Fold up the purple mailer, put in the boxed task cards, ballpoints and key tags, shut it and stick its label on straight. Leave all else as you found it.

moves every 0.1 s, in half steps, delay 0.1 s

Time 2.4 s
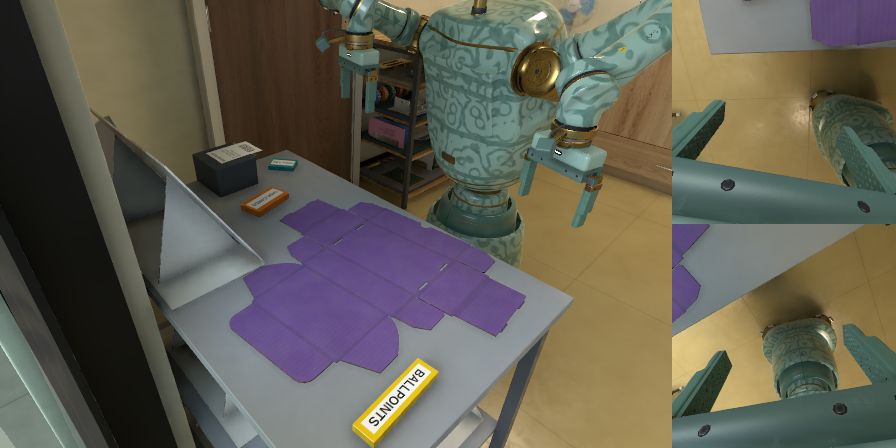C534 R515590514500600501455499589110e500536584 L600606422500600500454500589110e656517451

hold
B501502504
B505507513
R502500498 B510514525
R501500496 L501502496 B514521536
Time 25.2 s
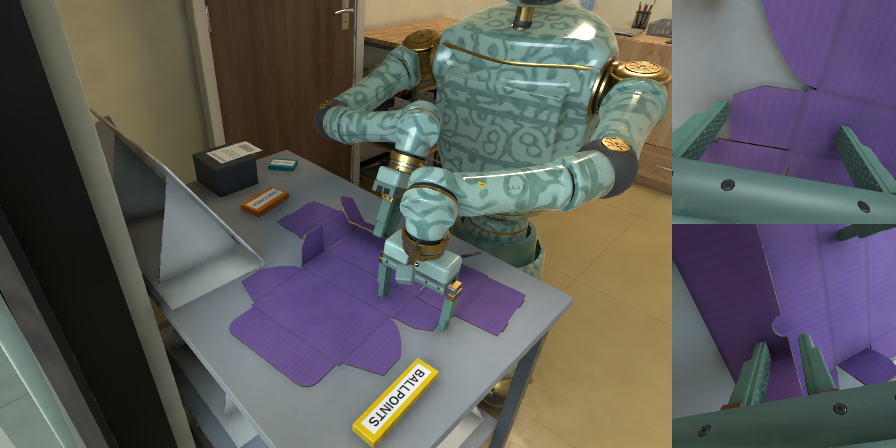C534 R526627428472590467441457432029e500595503 L534632384497600502423497564106e605577404

R495522497
R497524496 L491496509
L491490509505500503500
L490482512507500505500
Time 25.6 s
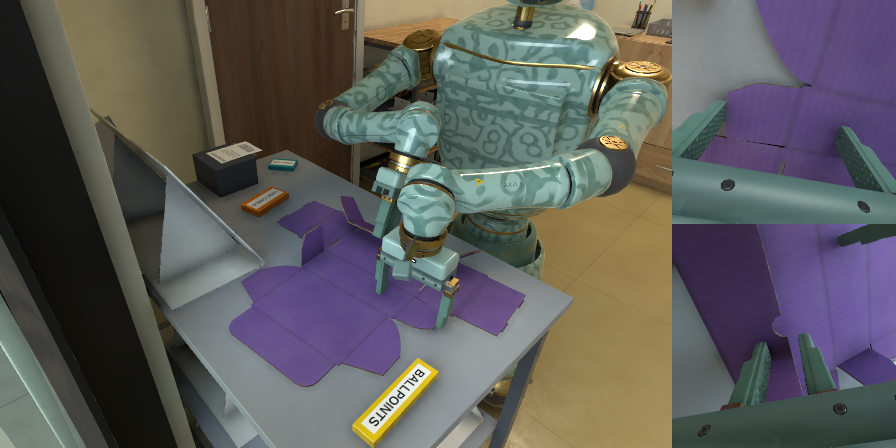C534 R525627428472590468441457432029e500595503 L534632384497600501424497564107e604577404

L490476512509500507500
L486472514509500509500
L484470515510500511500
L480470517510500511500
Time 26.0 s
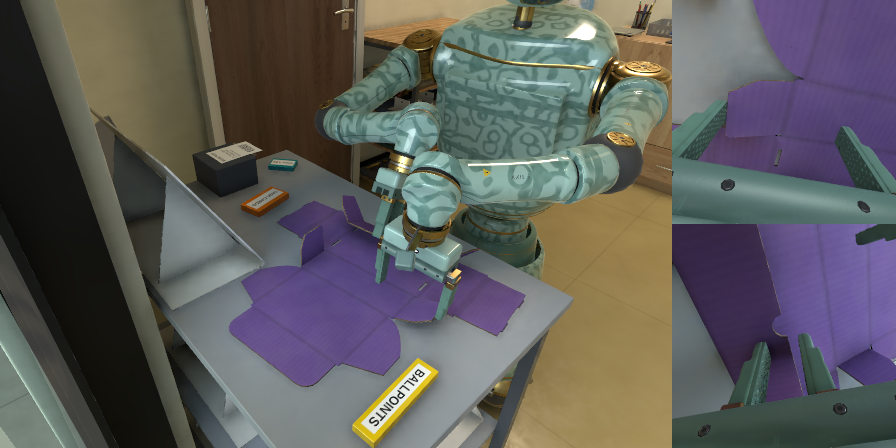C534 R525627428472591468441457432029e500595503 L533626385494600504424492564107e605575403

R498520498 L479472520512500510500
L477474522512500510500
L475480522512500510468
L468492527512500514500
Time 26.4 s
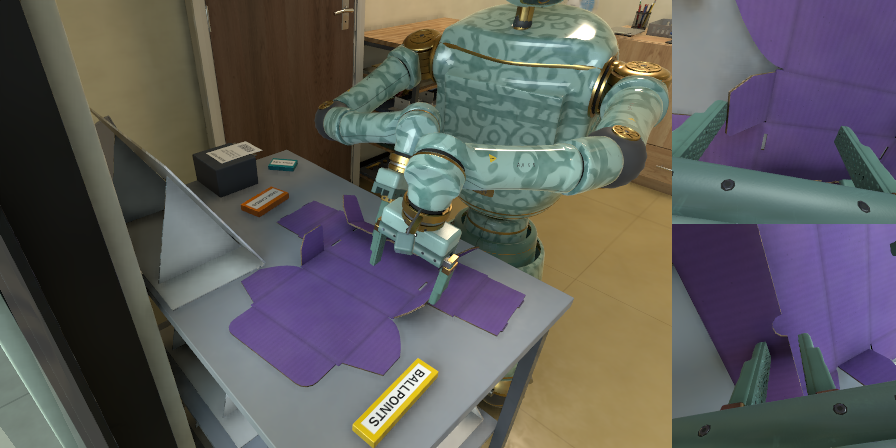C534 R525627428472590468441457432029e500595503 L530619388488599510424484564107e605572403

L465510532515500516460
L470538529517500516466
L483558519516500514466
L491564509514498512500
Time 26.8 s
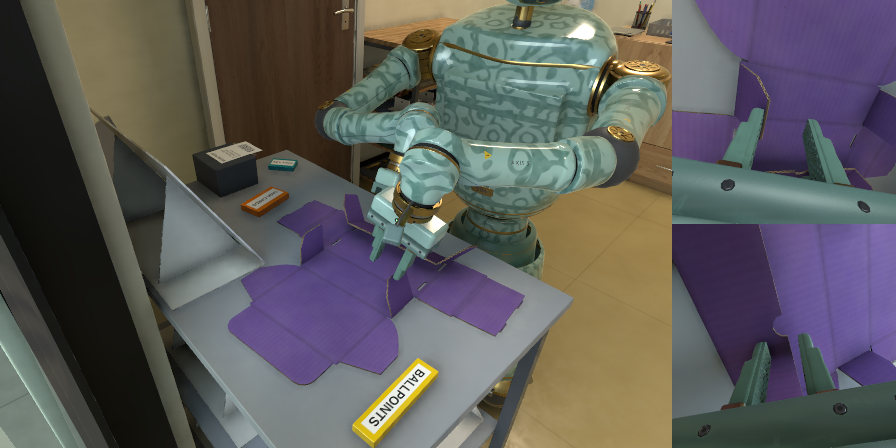C534 R525627428472590467441457432029e500596503 L524620393479596517427473562030e604573404

L487544508512498514500
L493528505508500509500
hold
hold
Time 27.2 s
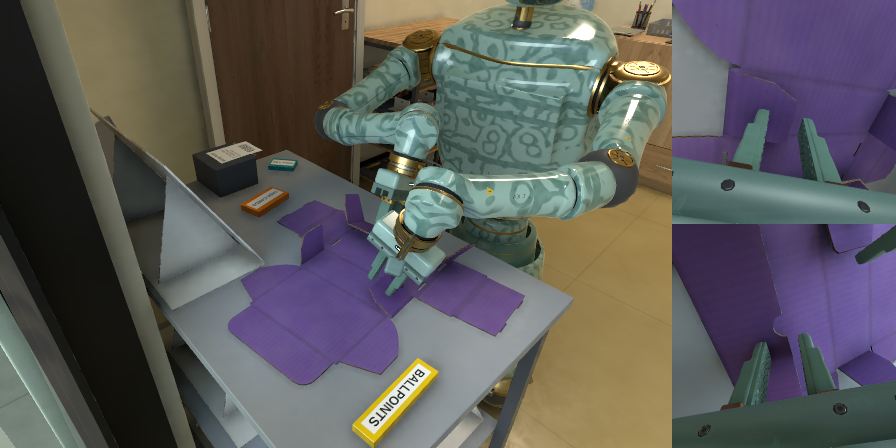C534 R525628428472591468441457432029e500596503 L522628395471593524429463560030e607582403

hold
hold
L498504498
L497506496
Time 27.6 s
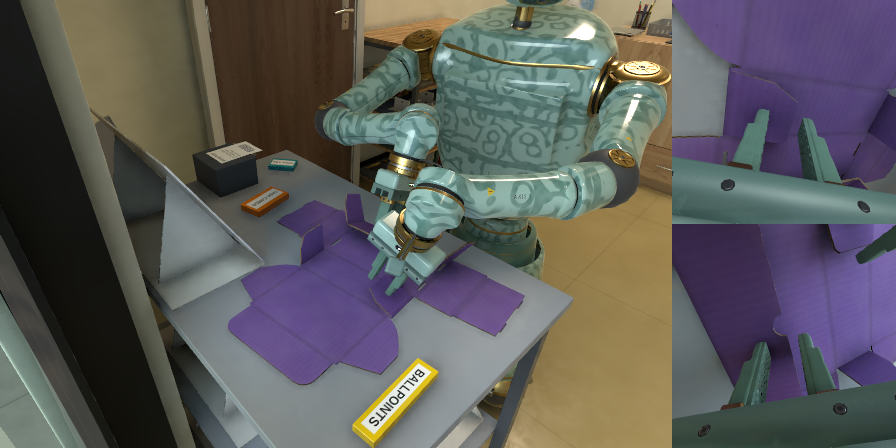C534 R525628428472591468441457432029e500596503 L523628395471593524429463559030e607581403

hold
hold
hold
hold
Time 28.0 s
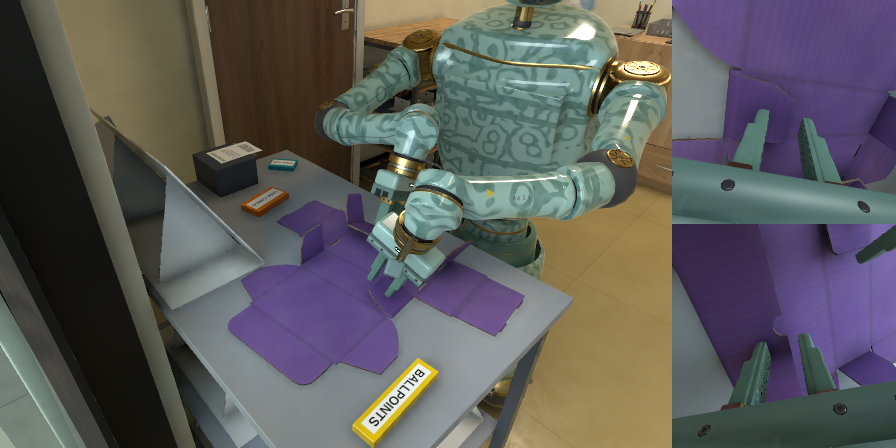C534 R525628428472591468441457432029e500596503 L522628394471593524429463559030e606582404

hold
hold
hold
hold
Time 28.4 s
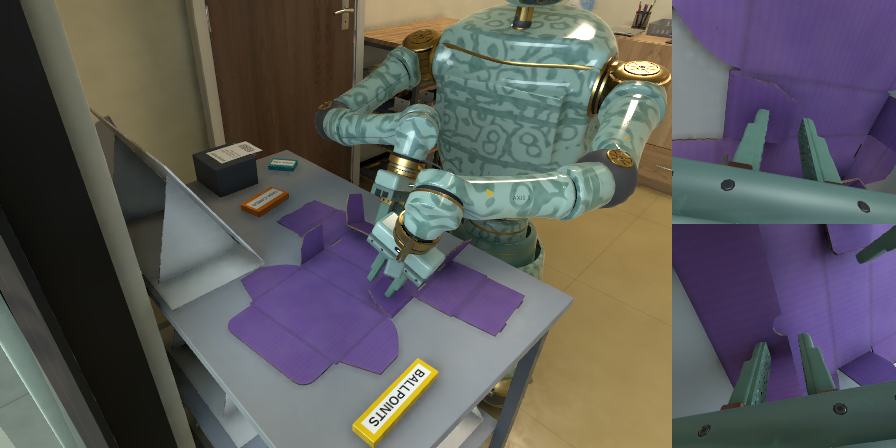C534 R525628428472591468441457432029e500596503 L522628394471593524429463559030e606582404

hold
hold
hold
hold
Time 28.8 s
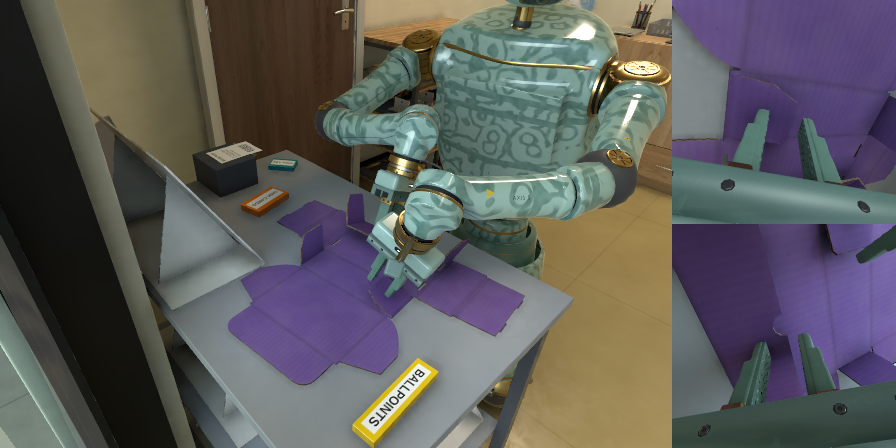C534 R525628428472591468441457432029e500596503 L522628394471593524429463559030e606582404

hold
R505488507509500492509 L514462486490502489510
R513468516516498485511 L530426473480506477506
R516466524520498483500 L544422481476514476500
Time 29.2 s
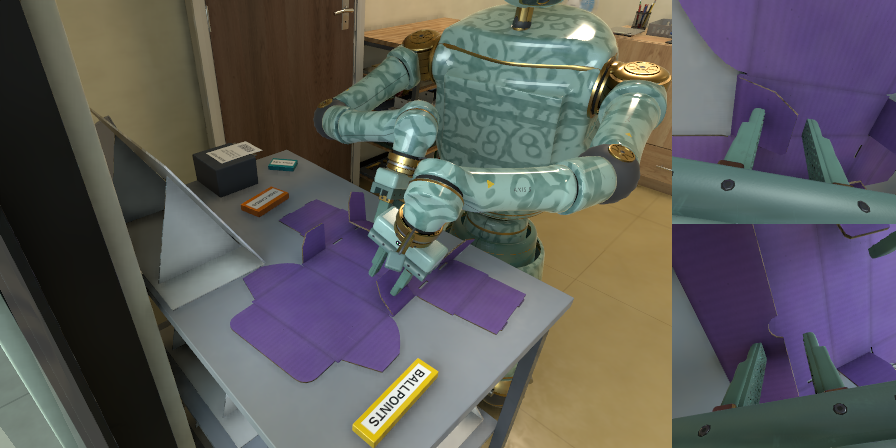C534 R526625430477594473439465429040e499592502 L525621391480596517427473563036e605575403

R518474525521500480500 L552440498474524480493e518448485
R518488525519500479500 L556462511480536487500
R519500527513498478500 L558476523485546494494
R515510528500496478500 L558480531487552496500
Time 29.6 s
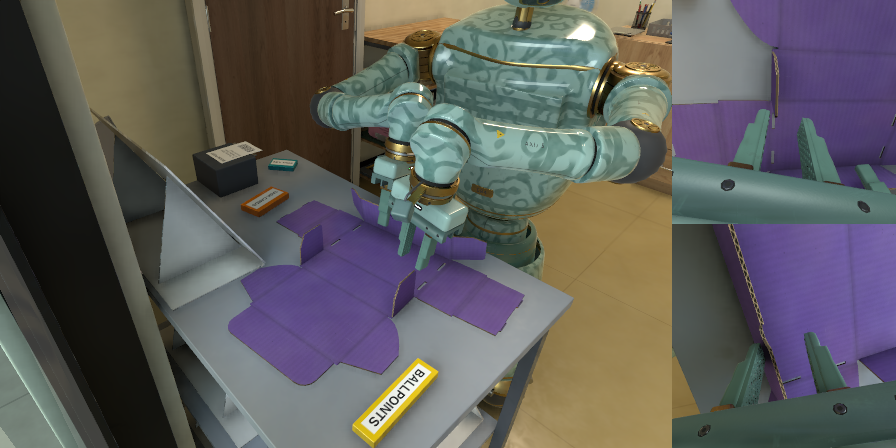C534 R530622435491598485436483425040e498587501 L536612392491599506440490580023e610568400

R513516528490496475500 L558480535487552496493
R509520529488498474500 L558480535488552498500
R506520527488498476460e495560556 L560482535488554498494
R505512515492498485500 L559484537489554496500
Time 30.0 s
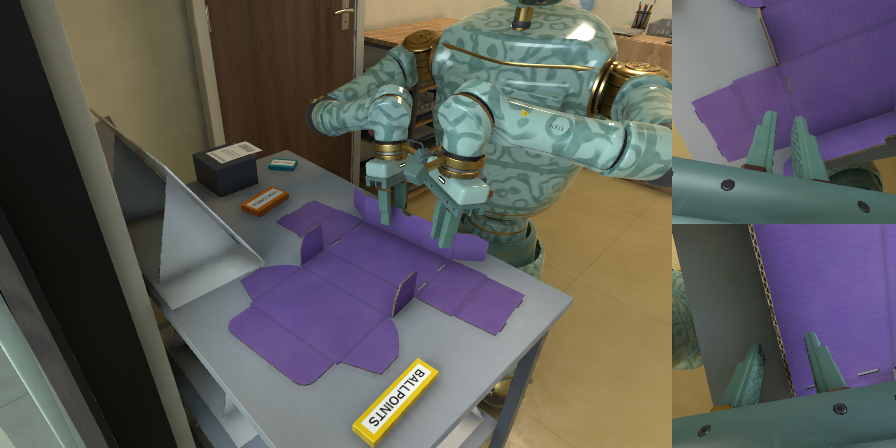C534 R532625441510597479435490425040e495595511 L548608400493600498476500597010e621567395

L557488541491552495500
L556494548495552497500
R500502500 L555500554501554494497
L554504556505554493500e525514494
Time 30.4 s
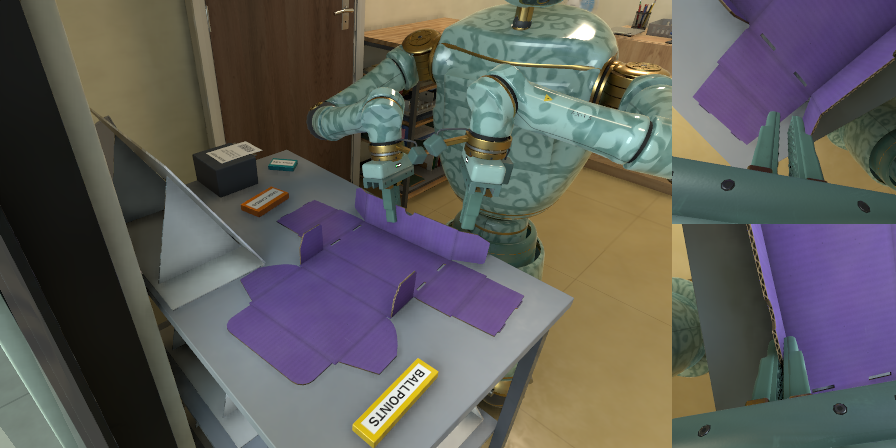C534 R532626442514596477435491424002e495600515 L560606409494600494516506599004e630566392

L554506556505554493495e523518494
R500504500 L551510555503554493500
R500506500 L547518551503552493500
R500508500 L537544541503536495500
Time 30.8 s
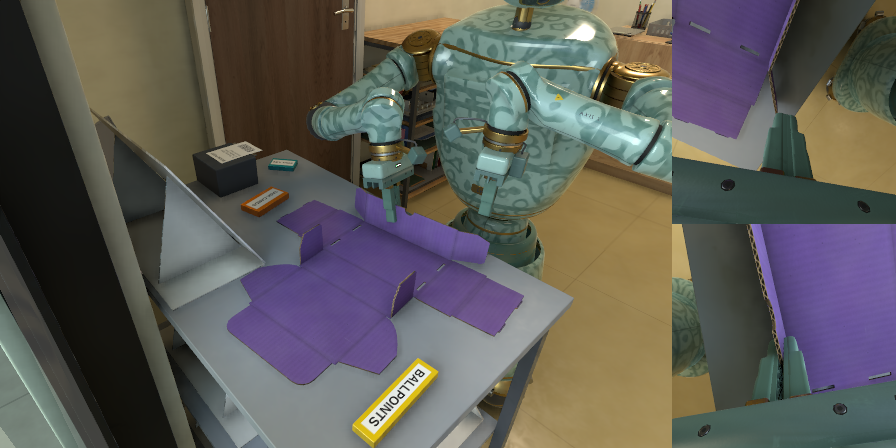C534 R532626442514596477435491424002e495600515 L573609422498600499558502581000e636571391

R500510500 L527568528503520495500
L515572516e509562507
L505562507500502500500
L501536504
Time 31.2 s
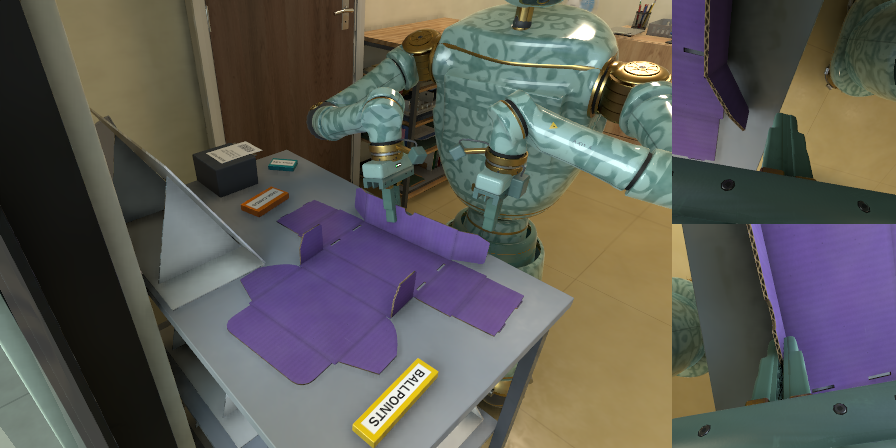C534 R532626442514596477435491424002e495600515 L576622426500600500565500576000e638580391

hold
L500500500
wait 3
L498498500
L498496500
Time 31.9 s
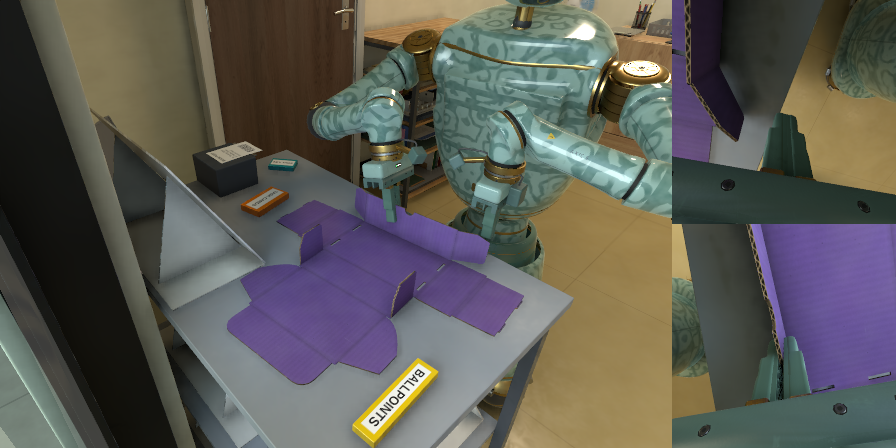C534 R532626442514596477435491424002e495600515 L577625426500600500565500576000e638584392

hold
hold
hold
L489506480498500502528
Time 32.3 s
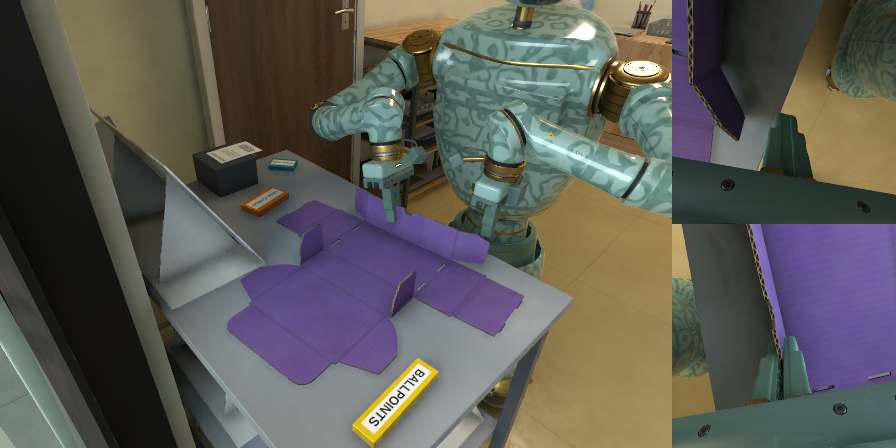C534 R532626442514596476435491424002e495600515 L576624427500600500565500576000e638583392

L475510459496500503540
L470510452496500503540
L466506455495500505511
L461502462495500505500
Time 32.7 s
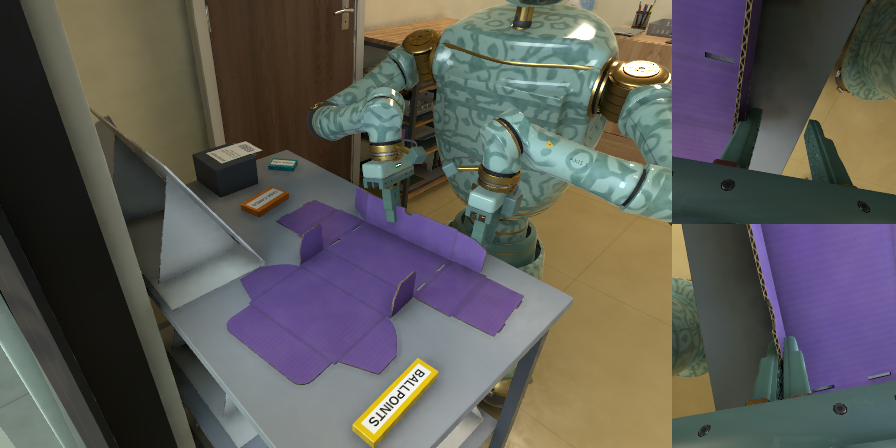C534 R532626442514596477435491424002e495600515 L571626418498600498565503576045e638585393

L456500467495500505500e473512508
L451498484495500505500e463512510
L448498502e453506512
L450498518
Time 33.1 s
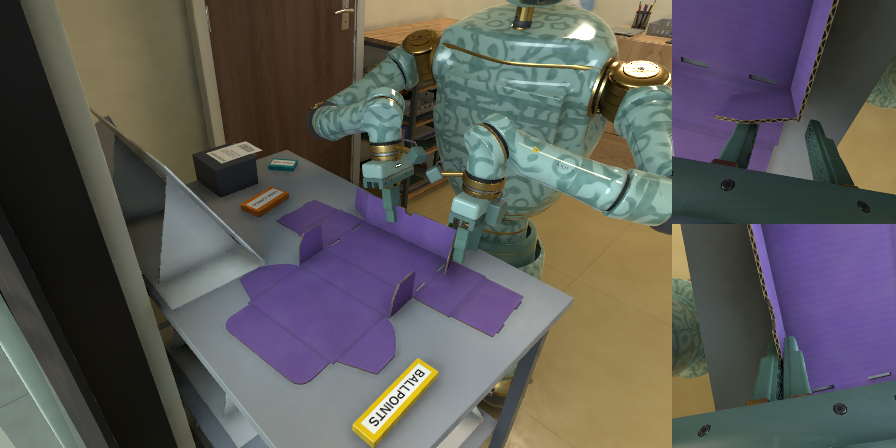C534 R532626442514596476435491425002e495600515 L561626413495600494565508576045e632588394

L456498529498500502493
L468498527
L481500521500500500484
L489500518500500500500
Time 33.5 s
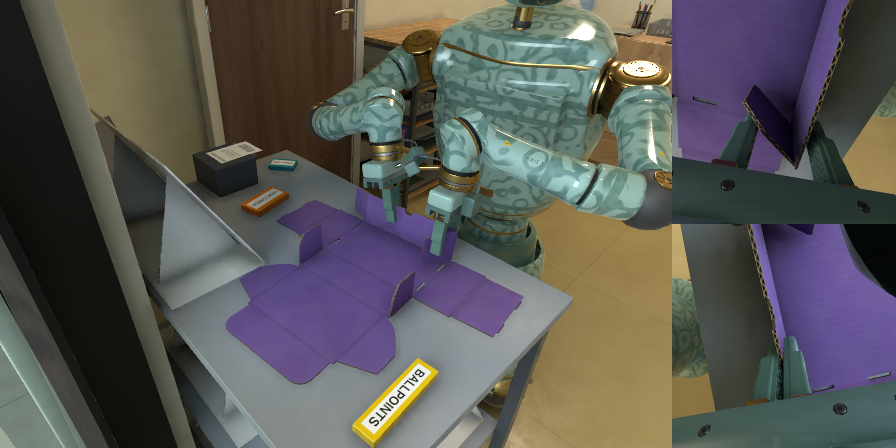C534 R532626442514596476435491425002e495600515 L553626418494600493565509576045e622587397

L491500518500500500470
L496500513
R502510502500498500528 L501500508500500502483
L506500509
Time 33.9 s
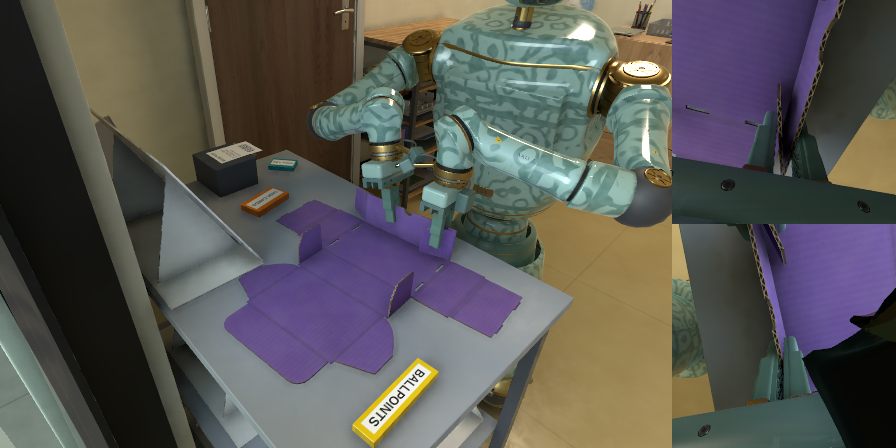C534 R532626442513596476434491425005e495600515 L552626421494600493565509576008e620586398

R502502502 L508500509
R500494502
R499486504 L503502504
R494450511 L502504502
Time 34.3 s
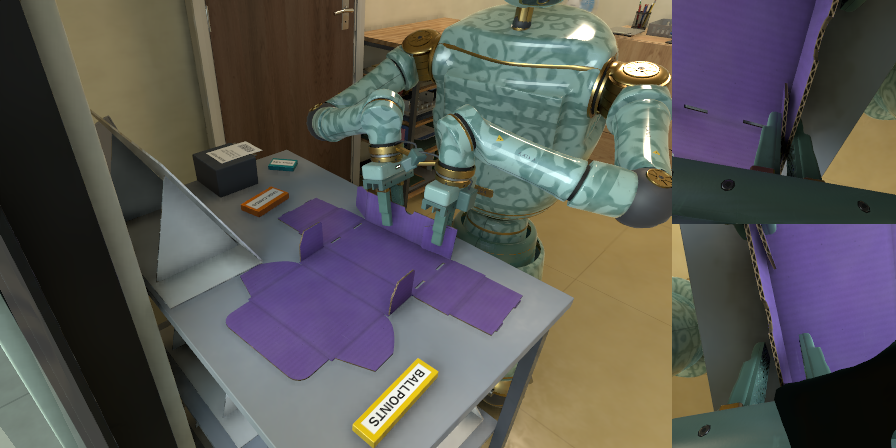C534 R532627442514596476435491424030e495601515 L552626423494600493565509576008e620586398

R490418526502500500488 L502506502
R484424553511500504500 L502508500
R478450578520500511489 L500510500
R473474596525502514500
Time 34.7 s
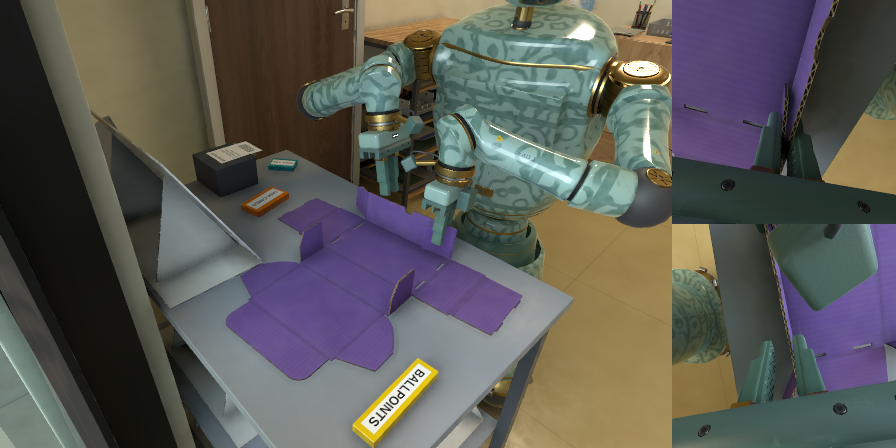C534 R529612451511598481435493424006e489588517 L552626423494600493565509576008e620586398

R473496597527502516495e475448547
R480534580522500513500e486490539
R488566555515500508500e495528531
R495574529e501546522
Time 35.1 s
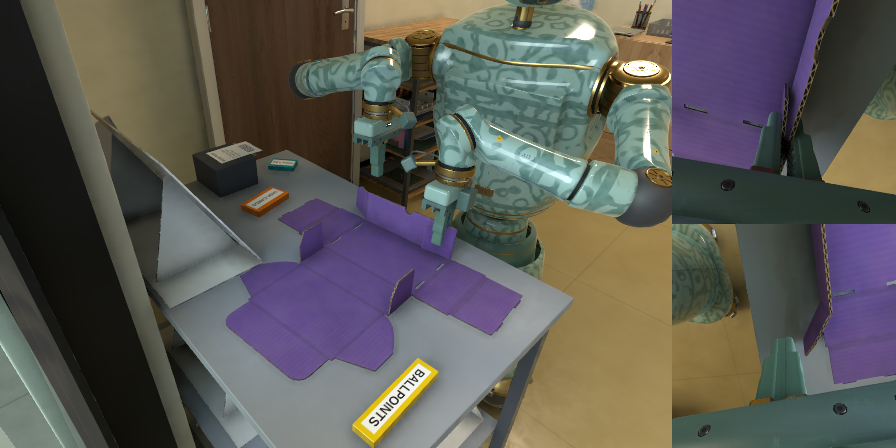C534 R525616470501600497435498424000e484578527 L552626423494600493565509576008e620587398

R500562510504500501500e506546513
R503536504
R502512500
R500502500
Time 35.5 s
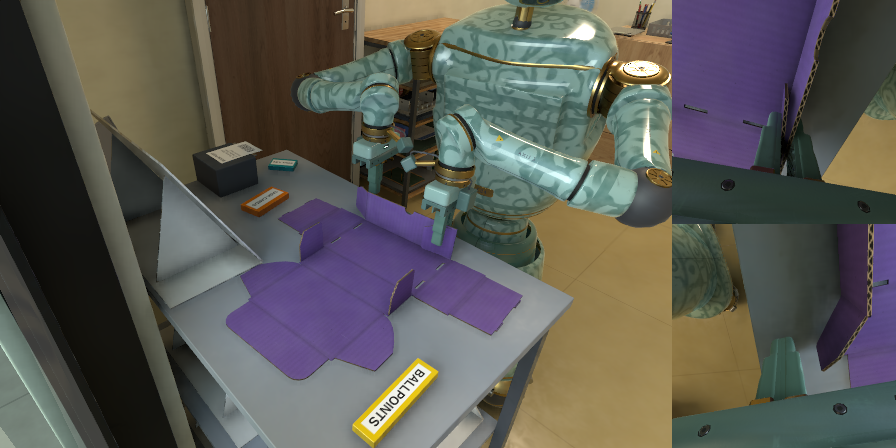C534 R524627472500600500435500424000e484587530 L552626423494600493565509576008e620586398

hold
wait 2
R500498500
R502498500
R502498500
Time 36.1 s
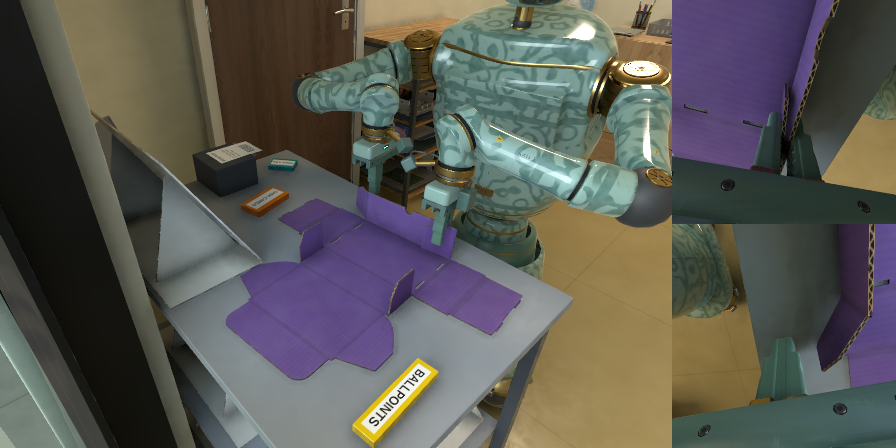C534 R524626472500600500435500424000e484587530 L552626423494600493565509576008e620586398

hold
hold
R482506487498502502532
R463512473497504505540
R458510468495504505540
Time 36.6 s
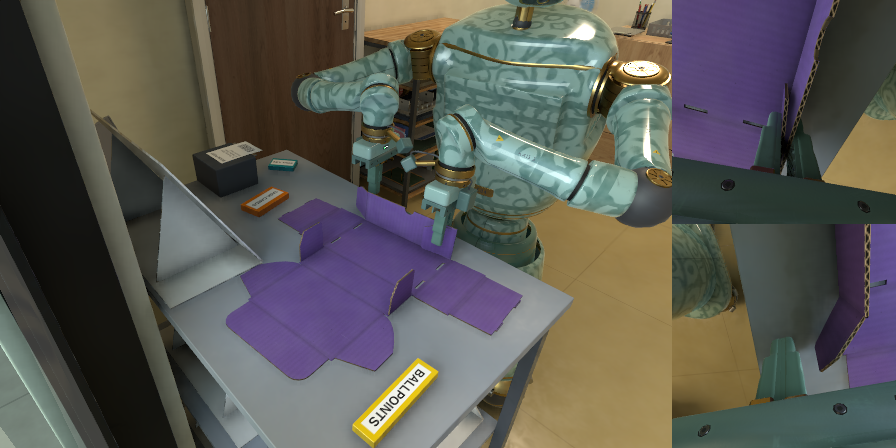C534 R523627471499600499435499424000e484587530 L552626423494600493565509576008e620586398

R462506464494502503514
R469502458494500503500
R478498453495500505500e512512472
R494496450495500505500 L502510502
